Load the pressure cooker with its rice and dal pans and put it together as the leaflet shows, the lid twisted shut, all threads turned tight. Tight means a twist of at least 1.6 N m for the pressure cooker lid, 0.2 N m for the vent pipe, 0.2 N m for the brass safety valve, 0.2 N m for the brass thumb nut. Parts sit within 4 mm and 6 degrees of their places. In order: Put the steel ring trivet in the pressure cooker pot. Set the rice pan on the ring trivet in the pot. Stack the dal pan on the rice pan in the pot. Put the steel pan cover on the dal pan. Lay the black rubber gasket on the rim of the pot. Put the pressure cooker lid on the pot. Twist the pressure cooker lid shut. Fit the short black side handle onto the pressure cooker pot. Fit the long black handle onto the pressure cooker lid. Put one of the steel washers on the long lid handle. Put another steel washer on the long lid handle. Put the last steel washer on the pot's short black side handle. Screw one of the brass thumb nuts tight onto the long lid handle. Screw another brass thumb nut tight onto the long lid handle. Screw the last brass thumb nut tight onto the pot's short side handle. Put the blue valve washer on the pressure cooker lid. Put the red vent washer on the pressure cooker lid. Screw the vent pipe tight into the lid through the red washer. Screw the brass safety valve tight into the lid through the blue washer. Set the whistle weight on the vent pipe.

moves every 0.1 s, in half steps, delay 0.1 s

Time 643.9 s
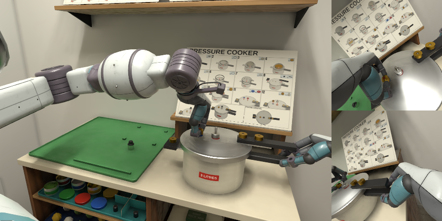C519 R590588395423557527533500594011t524536653i524579654m509555578e582576252 L527577418501600502463502407009t524463633i527423635m509444579e411541433

L498508494506492498500
L495506489504494499500t500501500
L497504482t500502500i500500499
L514502474i500500499
L530502473
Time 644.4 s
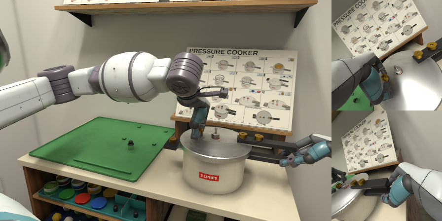C519 R590588396423557527533500594011t524536653i524579654m509555578e582576252 L528578416502600504468505405014t524465633i526416636m509444579e413542432

L534502503i501504499e525494491
L524500537i500504499e502496499
L492500541i499500500m500501506e475500509
L465502524i499498500m500502509e462500512
L453498517m500502509
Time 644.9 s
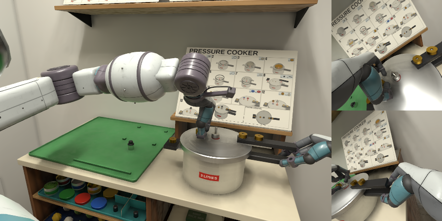C519 R590588395423557527533500595011t524535653i524579654m509555578e582576252 L530578420501600504467504406014t528467634i526420635m509446584e413541432

R502502499 L452500521t496498500i500499501m500500505
L460502498
L476502463t498498499
L508500459m500500502
L537500476t501500500m500500503e540490487
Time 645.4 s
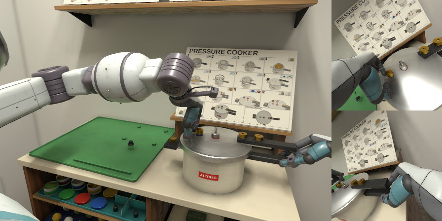C519 R590588395423557527533500594012t524535654i524578654m509555578e582576252 L521578417502600505467505406013t523465633i526418636m509446589e407542434

L551502482
L550500478i501504498
L540500504i501505498
L524498537i501504498
L493502543i500501500
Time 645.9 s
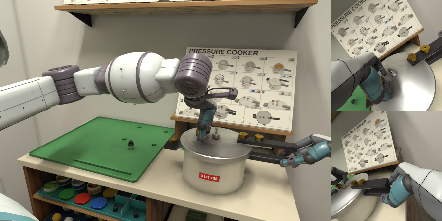C519 R591588395422557527533500595011t524535653i524579654m509555578e582576252 L532578417501600504467504406012t524465633i526419635m509446592e417541431

L466502526i500499501e459502515
L453500519t498500500m500500501e452496515
L452500521500500500500t496498499
Rt502531490 L460500498t496497499
L474504464
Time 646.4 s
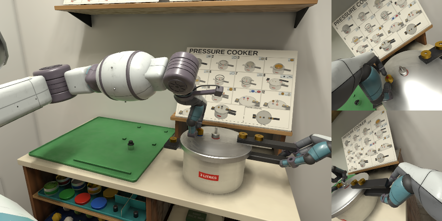C519 R590588395423557527533500594012t524535654i524579654m509555578e582576252 L524577422501600505467505406014t524466634i526419636m509446593e408541434

L508500459t500499500
L537500476t501501500
L551502482i500501499e548490485
L551502480i501504498
L541498506
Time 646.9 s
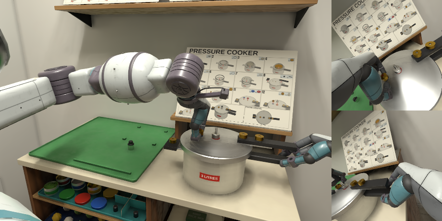C519 R591588396422557526533500595011t524535654i524579654m509555578e582576252 L529578414501600504468504405014t524466633i525416636m509446593e415541432

L524498537i501504498
L492502541i500501500
L465502524i500499501
L453500519e452498515
L452502523t496498499e446500516
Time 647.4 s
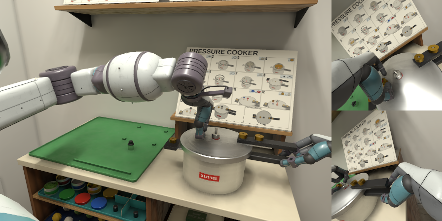C519 R590588395422557527533500595011t524536654i524579654m509555578e582576252 L527578420501600504467505406015t527468634i526419635m509446593e411542433

L460500498t496497499e467496509
L474502466t497497499
L508500461t500499500
L537502476
L549502483t501501500i500501499
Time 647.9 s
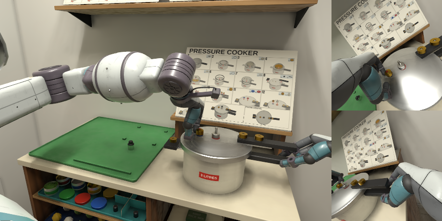C519 R590588395423557527533500594011t523536654i524579654m509555578e582576252 L524578416502600504468505405014t523465633i525415637m509446593e410542433

L550502478i501504498
L541498506i501505498e527492491
L525498539i500504498e504494499
L493500543i500501500e475500509
L469502523i500499501e466502511
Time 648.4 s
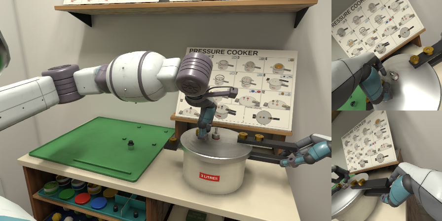C519 R591588395422557527533500595011t524536654i524579654m509555578e582576252 L532578419501600504467504406013t525466633i526419634m509446593e415541432

L469498506t499499500
L483502507t496498499
R502502501 Lt496497499
hold
L496500507t497496499
